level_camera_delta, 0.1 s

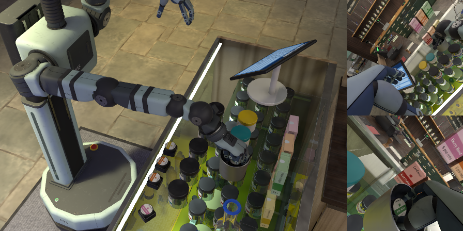R 186 918 695, 13 99 -6, 88 -14 -45, 21, tips 13 15 104, 13 60 105, 5 38 53, -8 37 46. L -2 628 1023, 0 100 0, -93 0 38, 81, tips 13 10 103, 18 -89 104, 3 -89 105, -11 -90 102. Camera 975, 0 72 69, 100 0 0

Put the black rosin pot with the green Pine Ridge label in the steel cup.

R500504499500500500486t500501500i500499500m500500500r500500500 L500499500500500500500
